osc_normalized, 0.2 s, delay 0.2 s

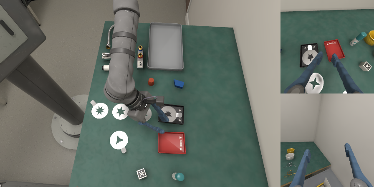R 396 -538 440, 98 -17 -7, -13 -90 41, 124. L 706 81 77, 65 6 -76, 8 -100 -1, 33. Camera 714 -104 716, -21 37 -91, 87 49 0

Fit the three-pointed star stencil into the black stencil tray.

[0.000, 0.000, 0.000, 0.000, 0.000, 0.000, -1.00, -0.130, -0.246, -0.045, 0.011, 0.008, -0.215, 0.47]
